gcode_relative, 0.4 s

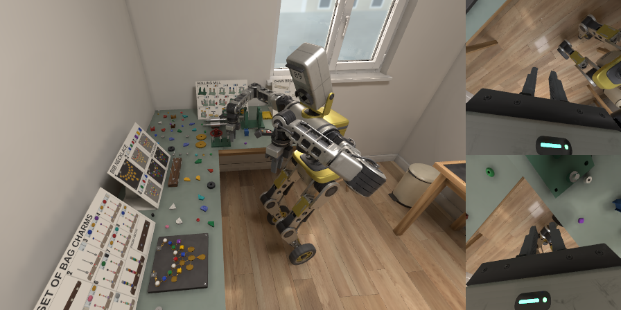R 327 -331 104, -1 0 -100, -67 -74 0, 25. L 340 211 317, 0 0 -100, -87 -49 1, 24. Base. Camera 701 736 877, -26 -74 -63, -94 34 -1

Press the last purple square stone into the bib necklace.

T1 G91 G1 X0.6 Y0.9 Z0.4
T2 G91 G1 X-0.3 Y0.3 Z-0.5
M100 (base) -47.3 2.9 -5.8
